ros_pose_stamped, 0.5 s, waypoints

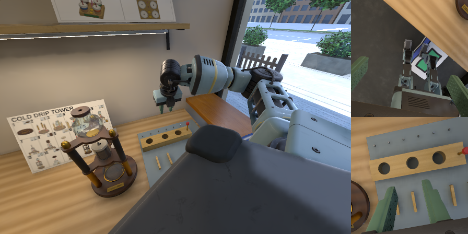R 448 -416 293, 31 -15 -94, -44 -90 0, 35. L 329 159 468, 0 0 -100, 0 -100 0, 110. Base. Head -50 38. Camera 95 -66 635, 51 -60 -62, -77 -64 0
right_pose: {position: {x: 0.4476, y: -0.4163, z: 0.2929}, orientation: {x: 0.959, y: -0.224, z: 0.171, w: 0.041}}
right_gripper: {position: 0.0349}
left_pose: {position: {x: 0.3286, y: 0.1592, z: 0.4682}, orientation: {x: 1.000, y: 0.000, z: -0.001, w: 0.001}}
left_gripper: {position: 0.1100}
base: {forward: 0.0000, left: 0.0000, turn_left: 0.000}
head: {pan: -0.874, tilt: 0.663}

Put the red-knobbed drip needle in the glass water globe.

right_pose: {position: {x: 0.4000, y: -0.5561, z: 0.1565}, orientation: {x: 0.941, y: -0.290, z: 0.166, w: 0.052}}
left_pose: {position: {x: 0.3286, y: 0.1593, z: 0.4685}, orientation: {x: 1.000, y: 0.000, z: -0.001, w: 0.000}}
head: {pan: -0.874, tilt: 0.661}
